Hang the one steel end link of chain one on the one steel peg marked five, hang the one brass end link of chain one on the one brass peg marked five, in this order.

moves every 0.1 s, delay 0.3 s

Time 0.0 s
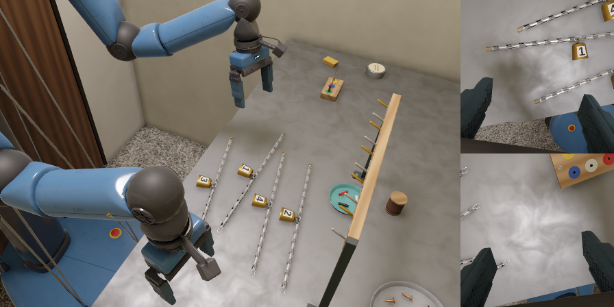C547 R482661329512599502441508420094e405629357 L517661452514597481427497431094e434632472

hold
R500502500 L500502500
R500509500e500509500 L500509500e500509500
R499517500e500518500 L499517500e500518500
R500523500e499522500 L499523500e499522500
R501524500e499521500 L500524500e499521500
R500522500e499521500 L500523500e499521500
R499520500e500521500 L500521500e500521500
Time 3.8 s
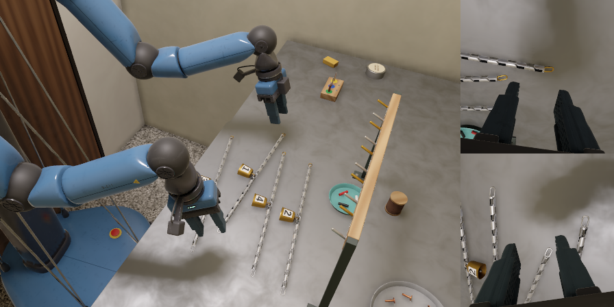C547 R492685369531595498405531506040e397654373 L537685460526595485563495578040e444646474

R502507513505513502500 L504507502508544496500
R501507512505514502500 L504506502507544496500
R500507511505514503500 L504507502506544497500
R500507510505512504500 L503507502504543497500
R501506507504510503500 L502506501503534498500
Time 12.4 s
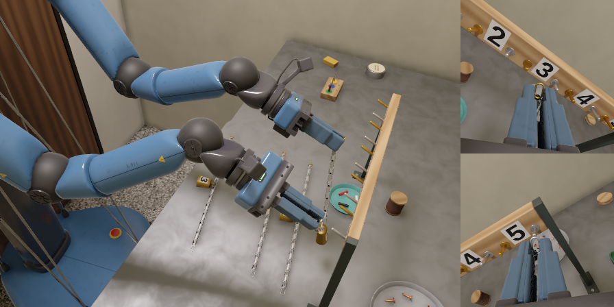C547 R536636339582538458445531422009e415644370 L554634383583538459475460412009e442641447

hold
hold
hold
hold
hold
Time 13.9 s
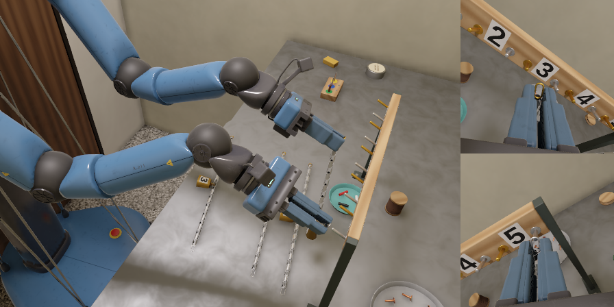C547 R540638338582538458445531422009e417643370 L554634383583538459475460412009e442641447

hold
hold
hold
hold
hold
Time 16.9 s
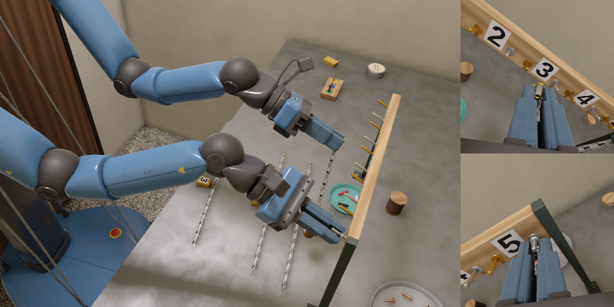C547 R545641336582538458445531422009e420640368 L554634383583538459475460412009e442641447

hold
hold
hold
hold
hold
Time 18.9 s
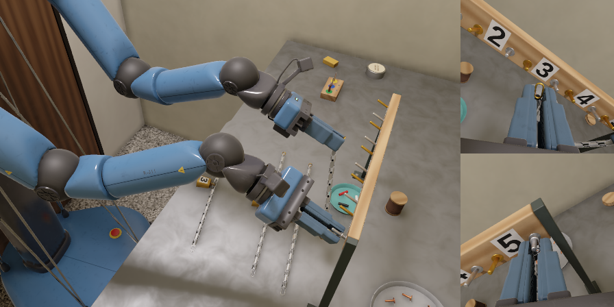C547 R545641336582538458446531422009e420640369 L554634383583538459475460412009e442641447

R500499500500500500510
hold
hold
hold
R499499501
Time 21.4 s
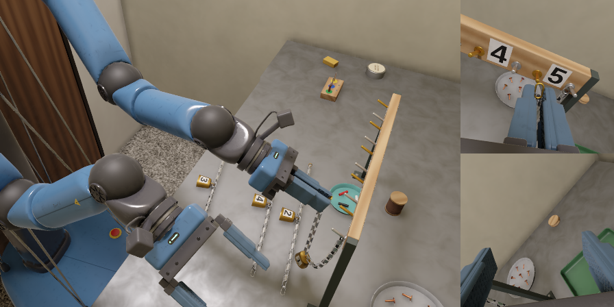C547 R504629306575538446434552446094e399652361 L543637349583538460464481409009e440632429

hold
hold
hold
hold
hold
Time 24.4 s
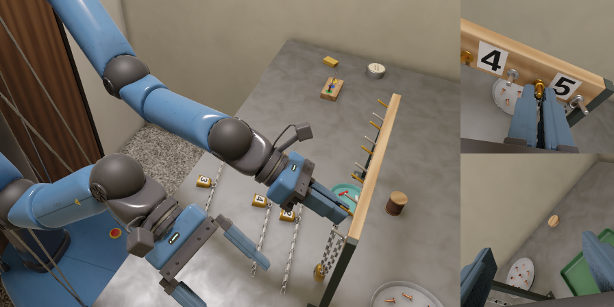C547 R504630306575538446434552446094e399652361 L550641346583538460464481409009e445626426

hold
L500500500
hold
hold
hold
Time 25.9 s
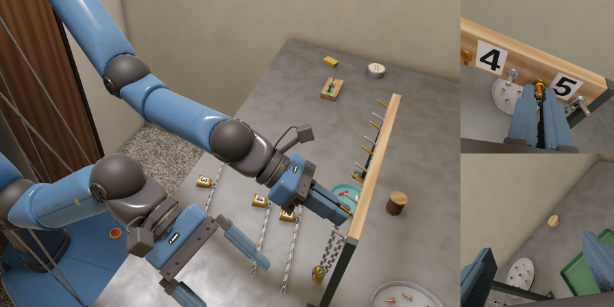C547 R504630306575538446434552446094e399652361 L550641345583538459464481409009e445626426

hold
L500499501500500500510
hold
hold
hold
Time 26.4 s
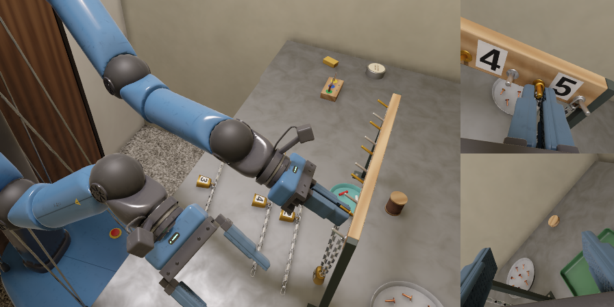C547 R504630306575538446434552446094e399652361 L550641345583538459464481409009e445626426

hold
L495498502
L488494505500500500540
L480490509500500500540
L473486512500500500540
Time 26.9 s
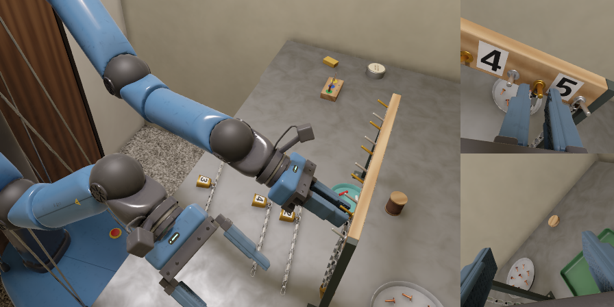C547 R504630306575538446434552446094e399652361 L550640346583538459464481409019e445627427

L469484514500500500540
L469483515500500500532
L474486513
L481490509
L489495505
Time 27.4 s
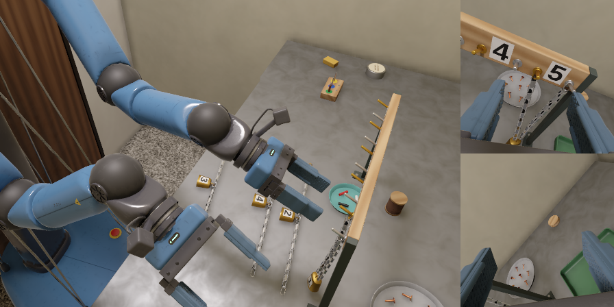C547 R504630306575538446434552446094e399652361 L537634352583538459464480409083e436638432

hold
L500499500
hold
hold
hold
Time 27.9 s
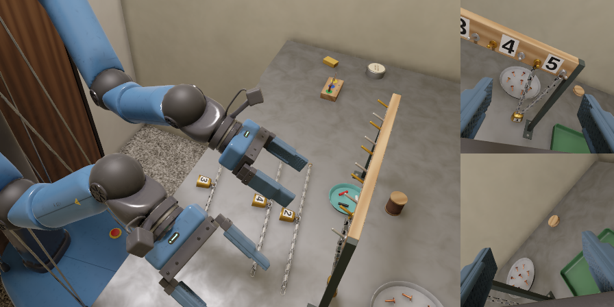C547 R504630306575538446434552446094e399652361 L530630356583538459464480409094e433641434

hold
hold
hold
hold
hold
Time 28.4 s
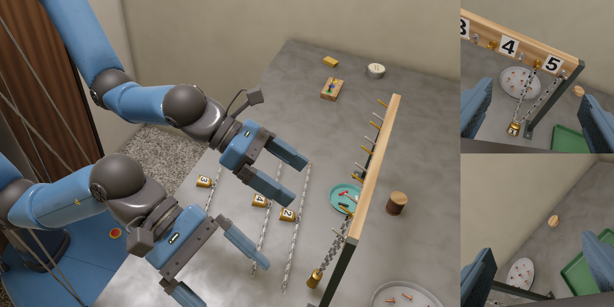C547 R504630306575538446434552446094e399652361 L530630356583538459464480409094e433641434

hold
hold
hold
hold
hold
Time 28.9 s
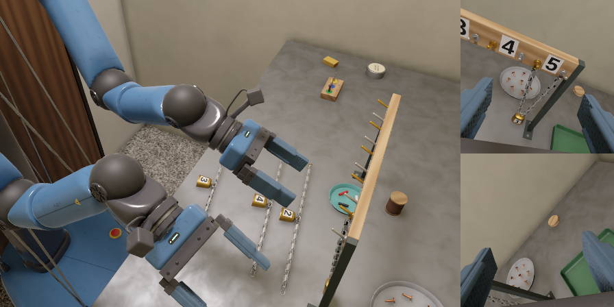C547 R504630306575538446434552446094e399652361 L530630356583538459464480409094e433641434

hold
hold
hold
hold
hold
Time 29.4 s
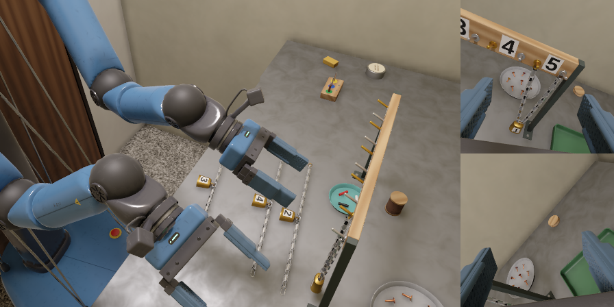C547 R504630306575538446434552446094e399652361 L530630356583538459464480409094e433641434

hold
hold
hold
hold
hold
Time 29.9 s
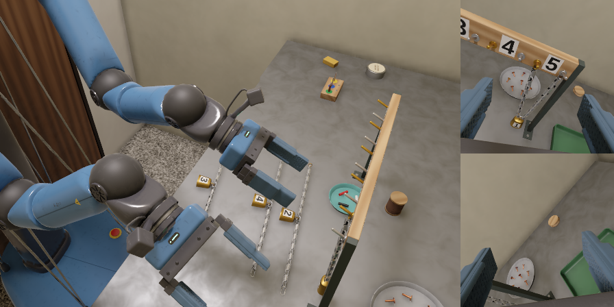C547 R504630306575538446434552446094e399652361 L530630356583538459464480409094e433641434

hold
hold
hold
hold
hold
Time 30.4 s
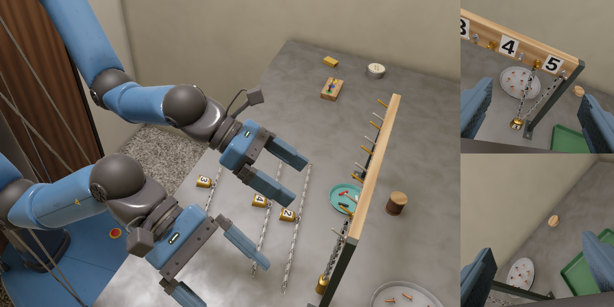C547 R504630306575538446434552446094e399652361 L530630356583538459464480409094e433641434

hold
hold
hold
hold
hold
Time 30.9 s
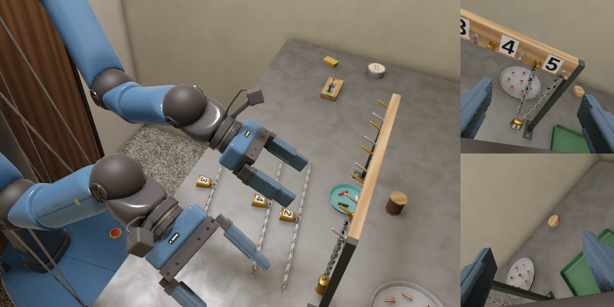C547 R504630306575538446434552446094e399652361 L530630356583538459464480409094e433641434

done
